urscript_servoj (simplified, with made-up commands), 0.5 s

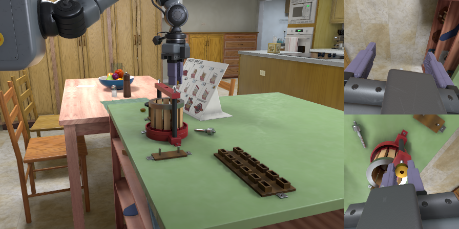R joints 133 43 63 126 68 21 -139, -65 -587 222, 0 1 -100, -74 67 1, 24. L joints 156 7 -138 120 -29 43 -162, 387 63 298, 0 0 -100, 0 -100 0, 94. Torso joints 563. Base. Camera -1043 -420 380, 95 -15 -27, -16 -99 0
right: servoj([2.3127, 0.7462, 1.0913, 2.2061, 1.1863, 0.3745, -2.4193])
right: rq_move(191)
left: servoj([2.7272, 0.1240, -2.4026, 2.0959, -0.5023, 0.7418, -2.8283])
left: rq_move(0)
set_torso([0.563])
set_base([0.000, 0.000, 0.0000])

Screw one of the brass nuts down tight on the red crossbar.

right: servoj([2.3022, 0.7657, 1.1452, 2.2150, 1.1567, 0.3295, -2.4246])
right: rq_move(255)
set_base([0.000, 0.000, -0.0001])
